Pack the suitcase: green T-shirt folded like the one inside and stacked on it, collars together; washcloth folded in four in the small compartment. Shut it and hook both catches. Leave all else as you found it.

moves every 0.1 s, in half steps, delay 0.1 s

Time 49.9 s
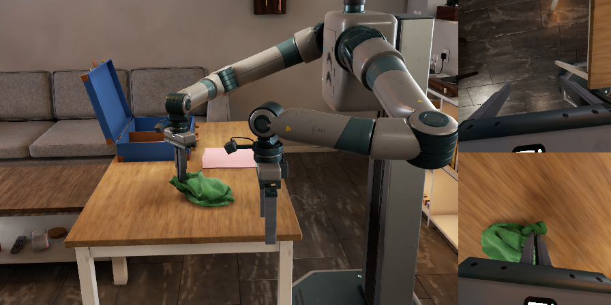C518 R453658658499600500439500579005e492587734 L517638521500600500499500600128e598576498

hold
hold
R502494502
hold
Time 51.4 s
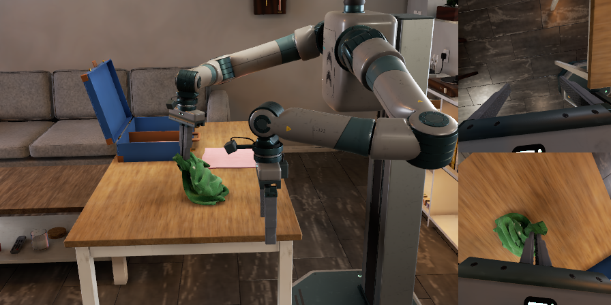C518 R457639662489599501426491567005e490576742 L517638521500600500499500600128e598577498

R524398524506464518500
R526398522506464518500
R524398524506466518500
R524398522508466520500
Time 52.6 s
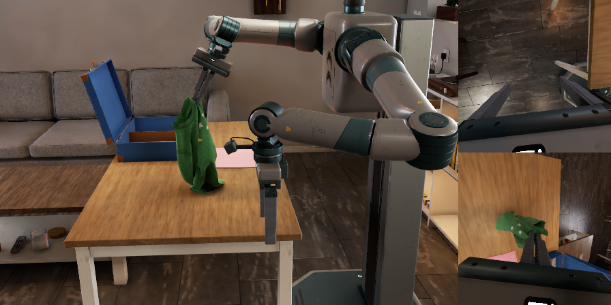C518 R467592671455589501412455517005e489538755 L517638521500600500499500600128e598577498

R522408520514472522500e518430516
R516432514510480516500
R510460510506490510500
hold
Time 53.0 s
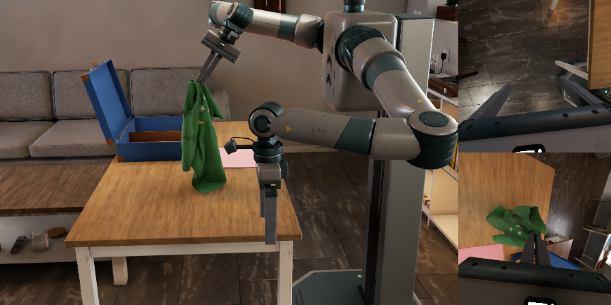C518 R470578674444583499417444501005e492526758 L517638521500600500499500600128e598577498

hold
hold
hold
hold
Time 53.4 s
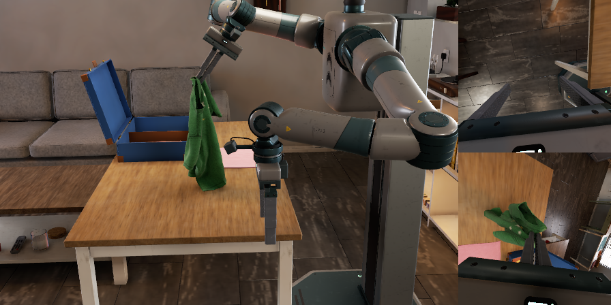C518 R470576675443582500418443499005e492524758 L517638521500600500499500600128e598577498

hold
hold
hold
hold
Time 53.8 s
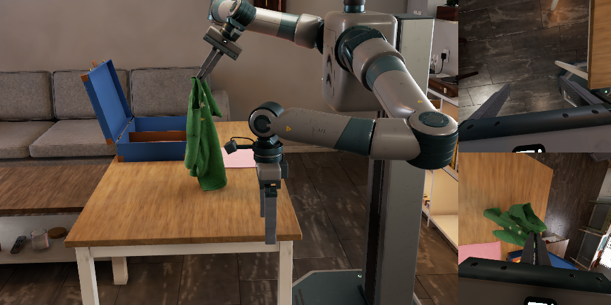C518 R470576675443582500418443499005e492524758 L517638521500600500499500600128e598577498

R502496502 L502496502
R502488502e500490500 L502486502e498484498
R502472502e500474500 L502470502e498468498
R504452502e500458500 L502452502e496452498
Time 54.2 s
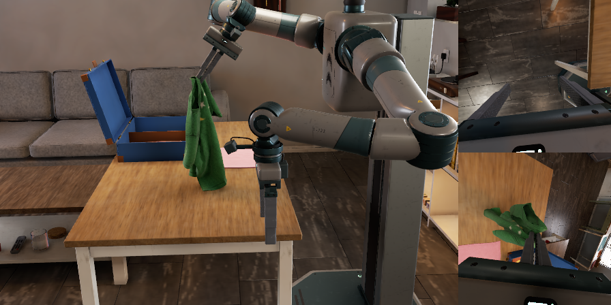C518 R470576675443582500418443499005e492524758 L517638521500600500499500600128e598576498

R504440502e500448500 L504438502e496444498
R504438502e500446500 L504438502e496444498
R502442502e500448500 L504440502e496446498
R502448502e500452500 L502448502e496448500
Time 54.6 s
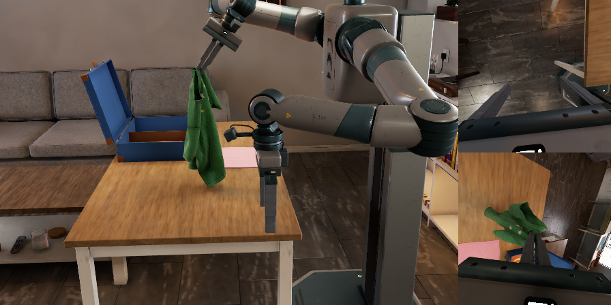C518 R470568675442582499418442499005e492516758 L517630521500600500499500600128e598569498

R502448502e500452500 L502448502e496446500
R502448502e498450500 L502448502e496446500
R504446502e498448500 L502446502e498444500
R504442502e500446500 L502442502e498440500
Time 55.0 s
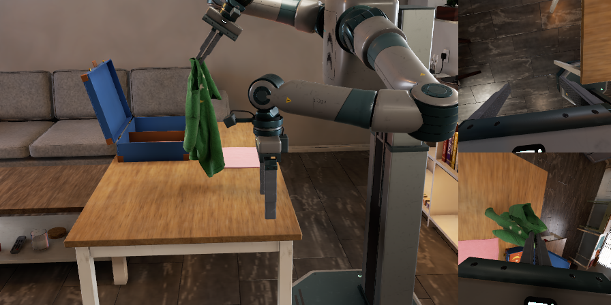C518 R470560675443582500418443499005e492508758 L517622521500600500499500600128e598561498

R504442502e500446500 L502440502e498440498
R502450502e500452500 L502448502e498444500
R502464502e498462500 L504462502e498452500
hold
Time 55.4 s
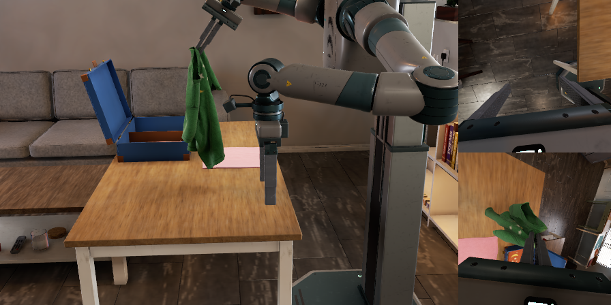C518 R470551674443582499418443499005e492500758 L517613521500600500499500600128e598552498

hold
hold
hold
hold
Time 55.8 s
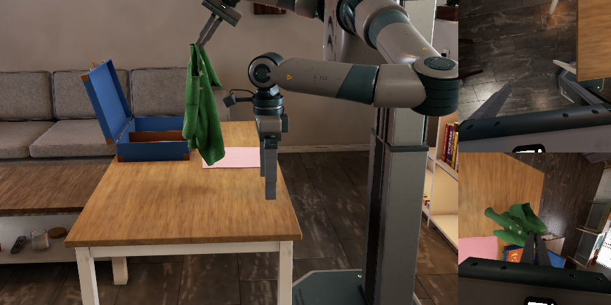C518 R470549674443582500418443499005e492497758 L517611521500600500499500600128e598549498

hold
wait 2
E500493
E500479
E500469
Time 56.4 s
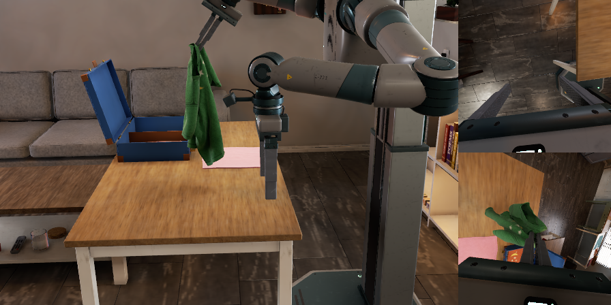C518 R470549674443582499418443499005e492497758 L517611521500600500499500600128e599549498

E500473
hold
hold
hold
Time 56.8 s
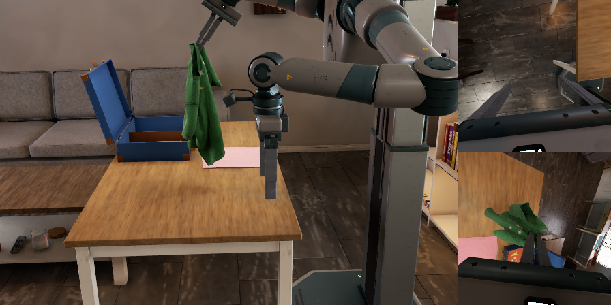C518 R470549674443582500418443499005e492497758 L517611521500600500499500600128e598549498

hold
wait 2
L488492530508508510497
L473486560514518518494
L463482583520524526500
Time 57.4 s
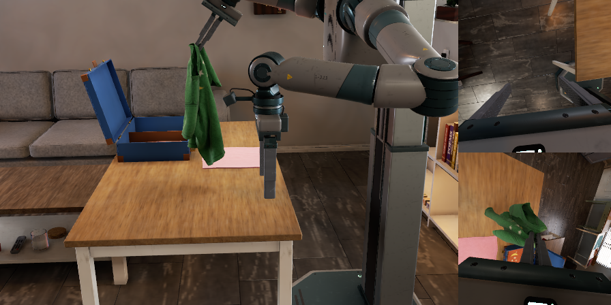C518 R470549674443582500418443499005e492497758 L516610523498600502501498600122e599549498

L459478591524526528497
L459478595526528530500
L459476595526528530497
L459476597526528530500
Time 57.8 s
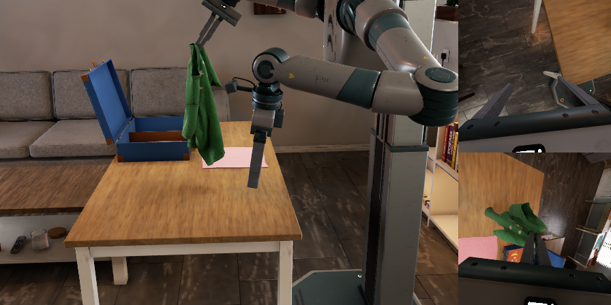C518 R470549675443582500418443499005e492497758 L509607537484598515516487598116e599555500

L459476597526528530497
L459474597526528530500
L461474597526528530500
L461474597526528530500
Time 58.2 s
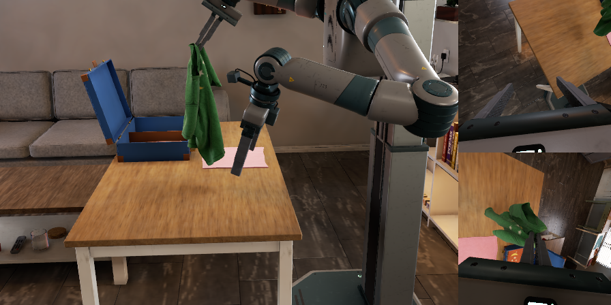C518 R470549674443582500418443499005e492497758 L502604552473591532534478592113e599561502

L461474597526528530495
L461472597526528532500
L461472597526526532497e478560534
L463472595526526532500e473564540
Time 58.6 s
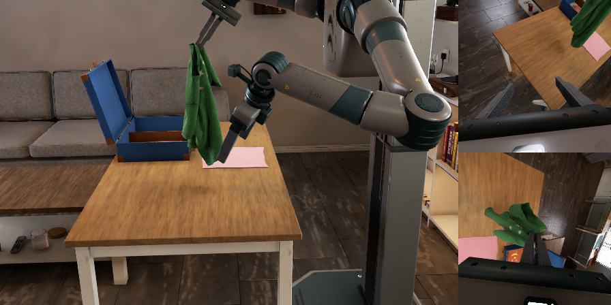C518 R470549674443582500418443499005e492497758 L496600567465580548551473582105e596569506

L465472595526528530497e467566542
L465470595526528530500
L465470595526528530497
L465470597526526530500
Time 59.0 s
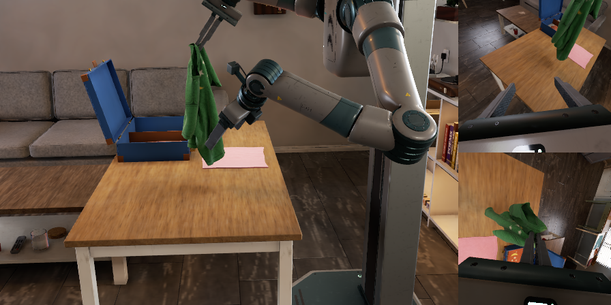C518 R470549674443582500418443499005e492497758 L490596582462567564567473569099e592578511

L467470598524528530497
L467470596524528530500
L467470594524528530497
L467470594526526530500
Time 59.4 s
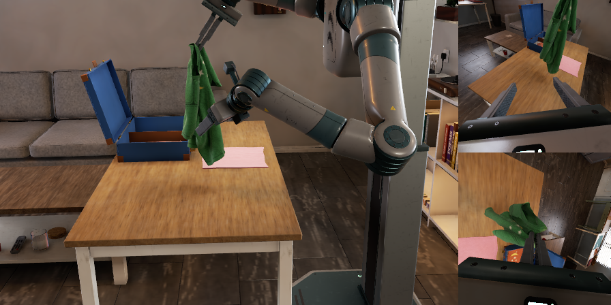C518 R470549674443582500418443499005e492497758 L484592597463551578581477554093e585588519

L469470594526526530497e443564575
L469470596526526530500
L471470596526528530497
L471470594526528530500
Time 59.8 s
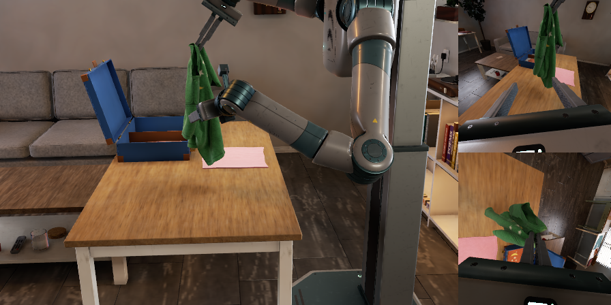C518 R470549674443582500418443499005e492497758 L479588611468534589591484538087e577598530

L471470592524528530497
L471470592524526530500
L473472588524526528500
L481478564518518520500
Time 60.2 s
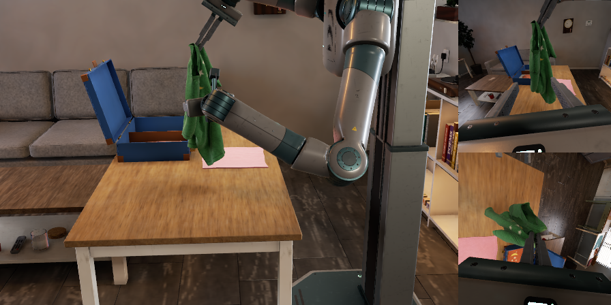C518 R470549674443582500418443499005e492497758 L474584625479517596597496522084e566605542

L491486536510510512500
hold
hold
L502498502
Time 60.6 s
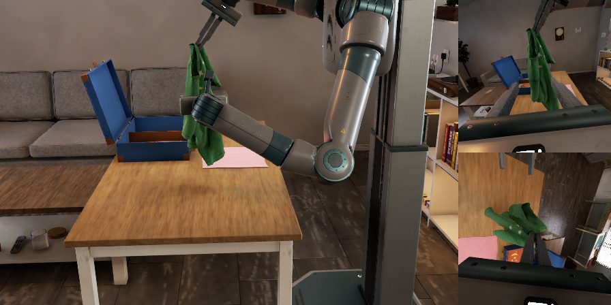C518 R470549675443582500418443499005e492497758 L472582632484510598599501516084e560608550

hold
hold
hold
hold
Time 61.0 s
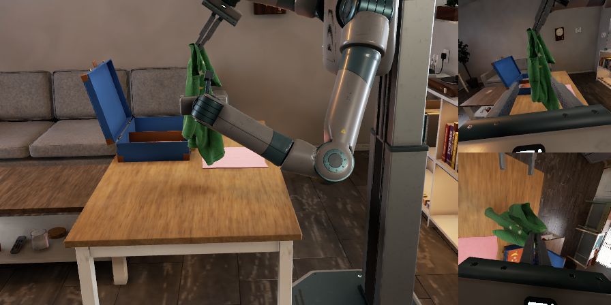C518 R470549675443582500418443499005e492497758 L471582632484510598599501516084e560608550

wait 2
L500502520500500500497
L495506540500500500496
L491508558
L489510564
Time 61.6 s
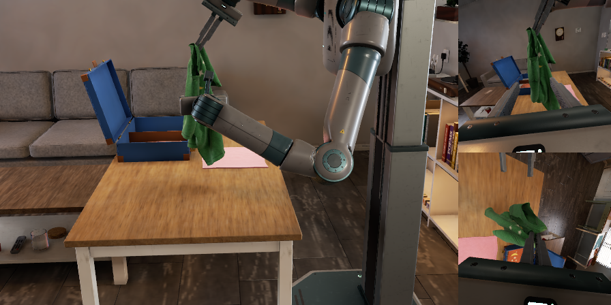C518 R470549674443582500418443499005e492497758 L471582634484510598599501516080e559608552

L489510566
L489510564500500500496
L489510564
L489510564
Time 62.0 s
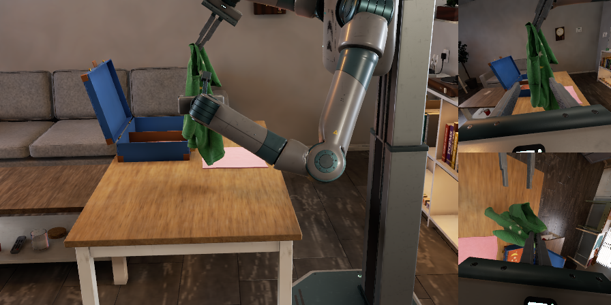C518 R470549675443582500418443499005e492497758 L469584644484510598599501516076e556610558

L489510564
L489510564498500502496
L491512564
L491510562
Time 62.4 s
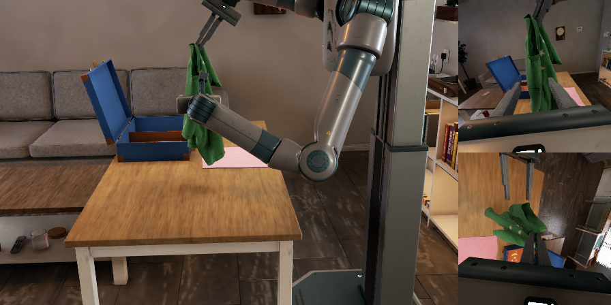C518 R470549675443582500418443499005e492497758 L467586654484510598599501516072e553612564

L493508546500498500500
hold
hold
hold
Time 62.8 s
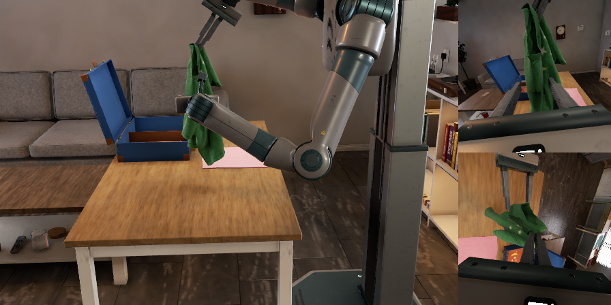C518 R470549675443582500418443499005e492497758 L465588662484510598599502516072e551613569

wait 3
L504496500
hold
L504496500
hold
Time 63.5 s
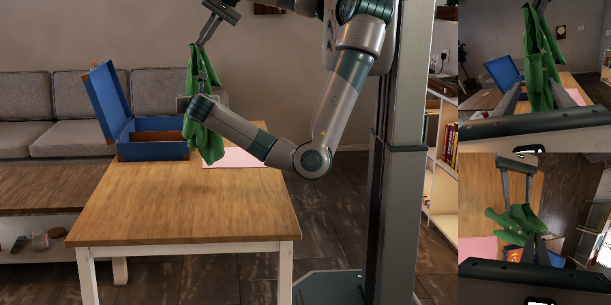C518 R470549675443582500418443499005e492497758 L466588662484510598599502516072e551613569

hold
L502498502500500500460
L502498502500500500460
L502498500500500500460
L502498500500500500467
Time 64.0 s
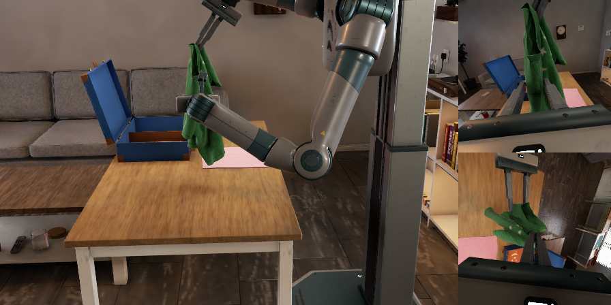C518 R470549675443582500418443499005e492497758 L466587662484510598599502516033e551613569

hold
hold
hold
hold
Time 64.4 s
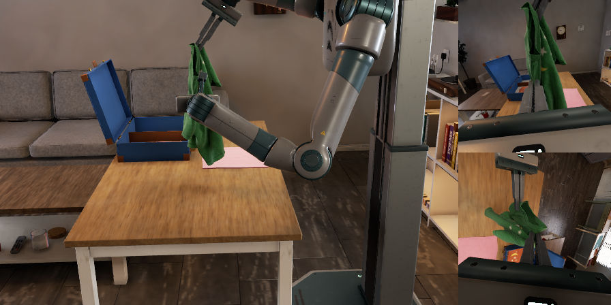C518 R470549675443582500418443499005e492497758 L466587662484510598599502516002e551613569

hold
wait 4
R502500506492498498500 L504490486488498504500
R502504512484496496500 L506482470478496506500
R502508518478494494500 L509474458468494510500e477468444
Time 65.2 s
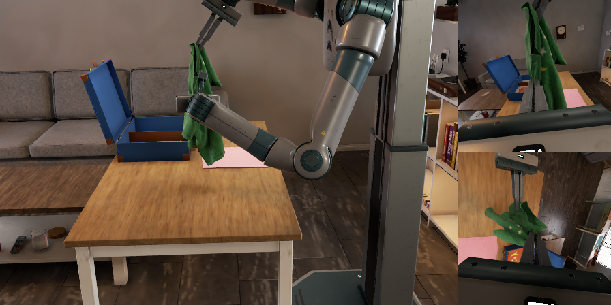C518 R470549675443582499418443499005e492497758 L466587662483511598599502516002e551612569

R502508518474492494500 L509472452464492509500e475462440
R500510520474492494500 L509472452462492509500
R500508518472492494500 L509470450462492511500
R500510518474494494500 L509472448464492511500
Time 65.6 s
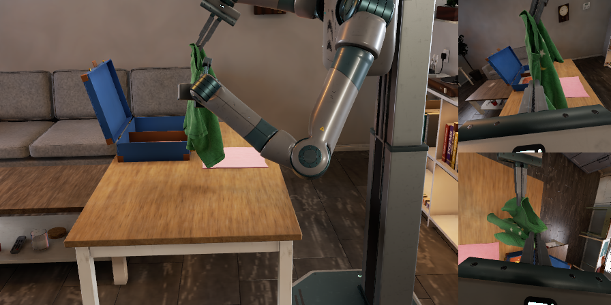C518 R470551677446583487416446504005e496503770 L466583655479528594598510519002e547607559

R500510516472494494500 L509470448464492511500
R500518514470492492500 L509464456466492510500
R502528512466492492500 L509458464466492510500
R500536510462490489500 L508452470468494510500
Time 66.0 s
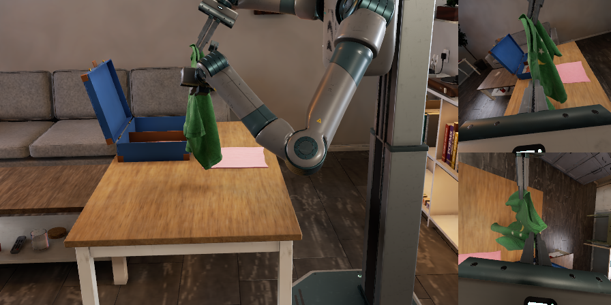C518 R469553680450582472414450508005e503510782 L468579647472544585596520521002e543599550

R500540510460490489500 L508450474468494510500
R500542510460490489500 L508448474468494508500
R500542508460490489500 L508448474468492508500
R500540508460492489500 L508448472468492508500e434436493
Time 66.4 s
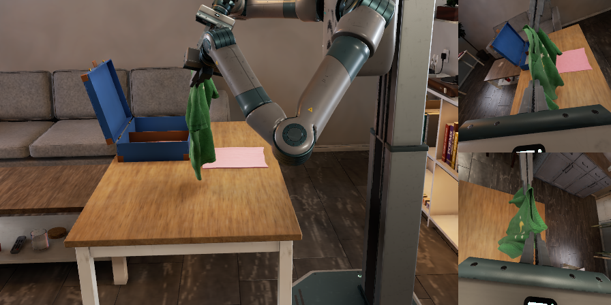C518 R469559681457577454410458513005e513522795 L468572642467557575594528520002e534590545

R500538506460492489500 L508448474470494510500
R500540496460492489500 L508452480470494510500
R500540484460490491500 L506456488470494510500
R500542474460490491500 L506456496468494510500
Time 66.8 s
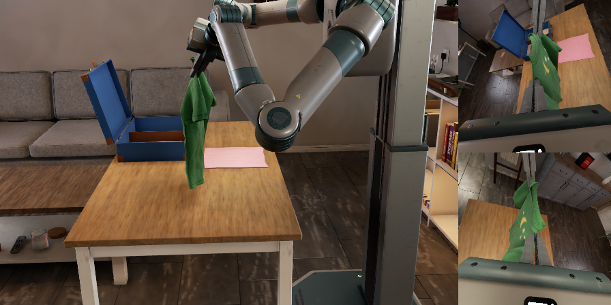C518 R469566682464568436407467517005e524532803 L469564638461567563592536518002e524580544

R500542470460490489500 L506458498468492508500e426416519
R500542470460492489500 L506458498468492508500e430400509
R500542470460492489500 L506458498470492510500e436388501
R500540468460492489500 L506456496470494510500e442382499
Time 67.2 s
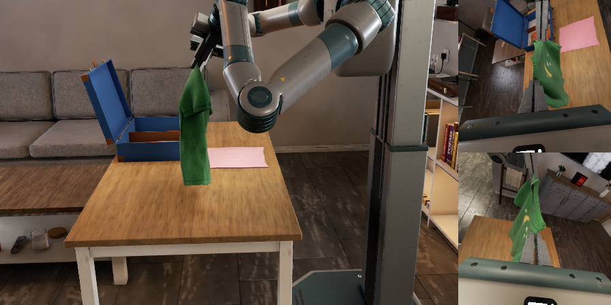C518 R468573678472554421405476517005e529541805 L470558638456575549589543515002e513567547

R500540466460492489500 L508456498470494510500e444380507
R499538458462492489500 L506462504468494508500e444380519
R499540448462492489500 L506468512468492508500e446382531
R501538440464492489500 L504472518468492510500e447386545
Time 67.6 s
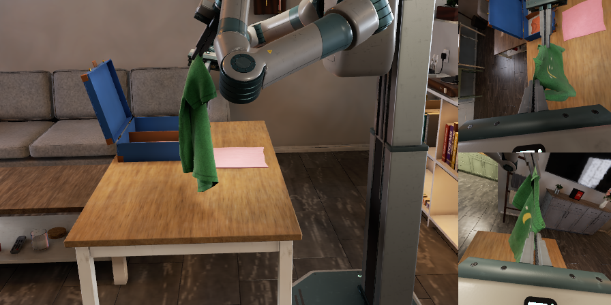C518 R468579673479537410403485517005e531553803 L471552638450580534586549511002e503549548

R501536436464494489500 L504474522468492510500e451384551
R503536434466494490500 L504474522468494510500e457384557
R503534438466494492500 L504474520468494510500e463390557
R503524454476494494500 L504480514e477422544
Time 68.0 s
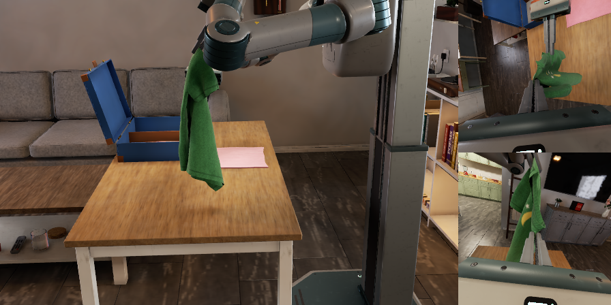C518 R467585663485520403401494515005e532571794 L471548642445582517583555505002e495530556

L504488506488496504500e488452524
Le498482506
R504502492 L502494498
hold
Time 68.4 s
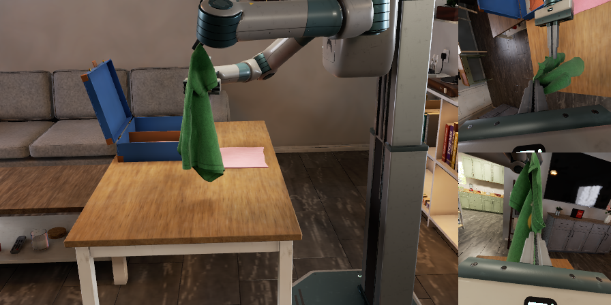C518 R467588658487509401401498513005e534582787 L471546644443582508582557501003e492520561

hold
hold
hold
hold
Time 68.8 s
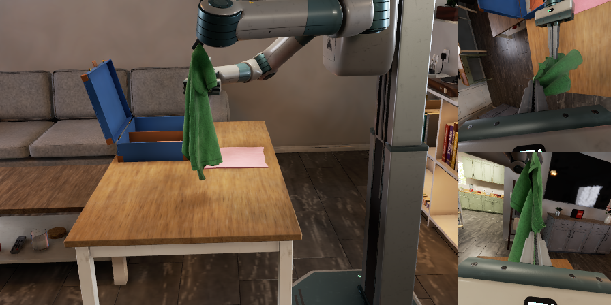C518 R467588657487509401401498513005e534582786 L470546644443582508582557501003e492520561

hold
hold
hold
hold
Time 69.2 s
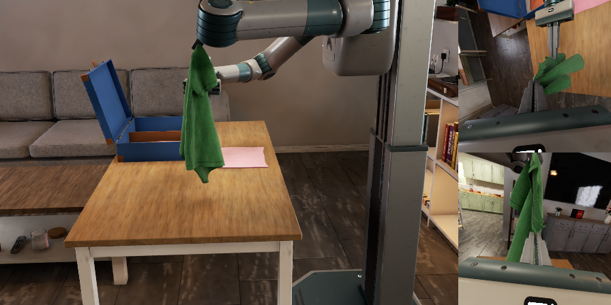C518 R467588657487509401401498513005e534582786 L470546644443582508582557501003e492520561

hold
hold
hold
hold
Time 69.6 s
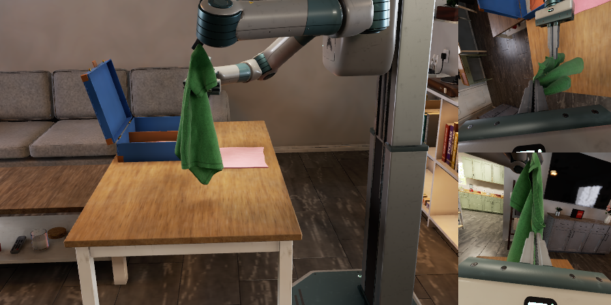C518 R467588657487509401401498513005e534582786 L470546644443582508582557501003e492520561

hold
hold
hold
hold
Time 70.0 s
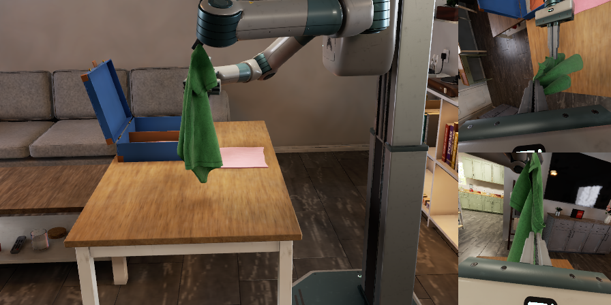C518 R467588657487509401401498513005e534582786 L470546644443582508582557501003e492520561

hold
hold
hold
hold
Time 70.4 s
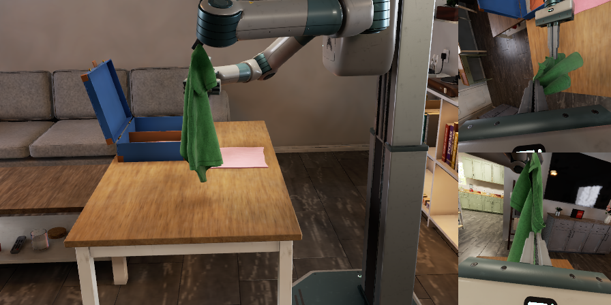C518 R467588657487509401401498513005e534582786 L470546644443582508582557501003e492520561

hold
hold
hold
hold
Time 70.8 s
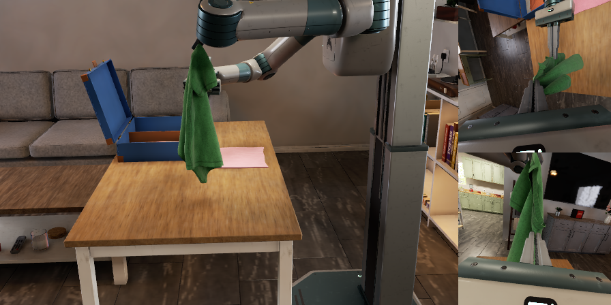C518 R467588657487509401401498513005e534582786 L470546644443582508582557501003e492520561

hold
hold
R504502500502500500525
R504502502502500500540
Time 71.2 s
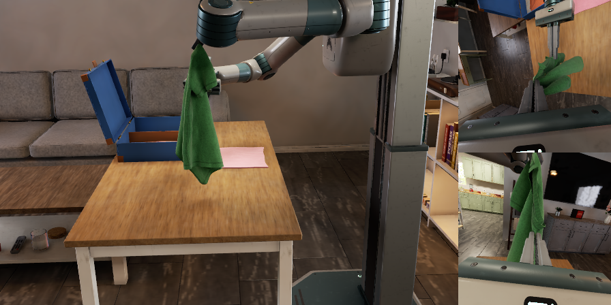C518 R467588657487509401401498513005e534582786 L470546644443582508582557501003e492520561

R504502502502500500540
R504502500500500500518
R504518500
R504536500500500500503
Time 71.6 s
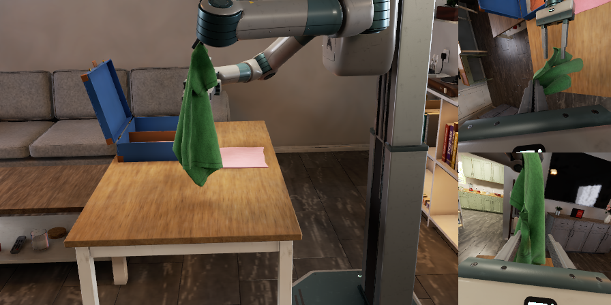C518 R467589658487510401401498513063e535582786 L470546644443581508582558501002e492520561

R504548498
R504552498e510528482
R502538498
hold
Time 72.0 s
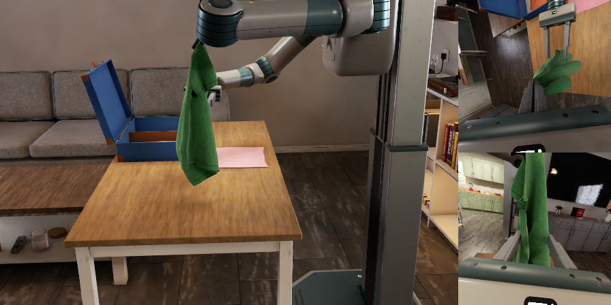C518 R468596658487509401401498513066e537586784 L471546644443581508582557501002e492520561

hold
hold
hold
hold
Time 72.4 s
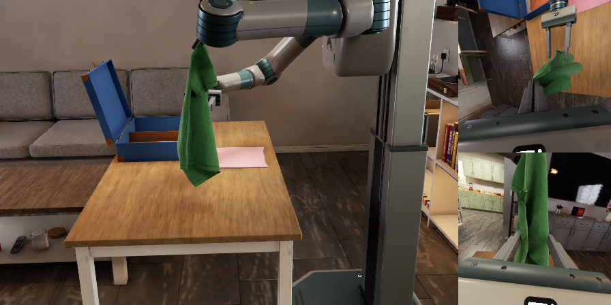C518 R468599658487509401401498513066e537587784 L470546644443581508582557501002e492520561

hold
hold
R502498496
hold
